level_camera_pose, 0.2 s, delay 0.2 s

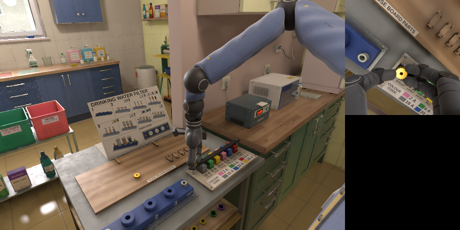R 70 542 703, 1 100 0, 24 0 97, 16, tips 0 -24 159, 15 14 160, -15 14 161. Base. Camera 596, -1 41 91, 100 4 0
R518635426501600500524500597016t500500500i500500500m500500500 B500500500

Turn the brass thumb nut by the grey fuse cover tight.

R518636425500600500586500552000t500513494i500492495m500490494
